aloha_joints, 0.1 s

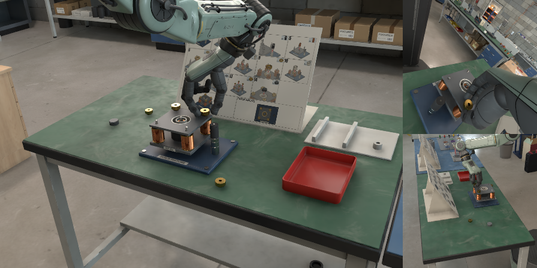R joints -3 40 41 30 -104 -126, 605 115 110, 0 0 -100, -65 76 0, 23, tips 20 35 148, 30 78 150, 8 77 150, -13 48 79. Torso joints 824. Base. Camera -84 -589 565, 61 64 -47, 71 -71 -5
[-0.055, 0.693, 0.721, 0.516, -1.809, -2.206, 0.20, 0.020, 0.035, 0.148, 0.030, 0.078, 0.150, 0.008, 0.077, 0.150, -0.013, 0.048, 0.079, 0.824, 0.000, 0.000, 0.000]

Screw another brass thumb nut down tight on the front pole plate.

[-0.019, 0.579, 0.923, 0.598, -1.757, -1.948, 0.12, 0.020, 0.038, 0.148, 0.030, 0.074, 0.150, 0.008, 0.072, 0.150, -0.013, 0.048, 0.080, 0.824, 0.000, 0.000, 0.000]
